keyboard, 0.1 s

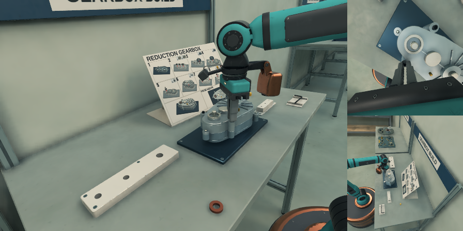R 156 278 559, 0 100 1, -10 -1 100, 8. Camera 382, -4 42 91, 100 8 0

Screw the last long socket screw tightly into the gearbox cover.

> z15
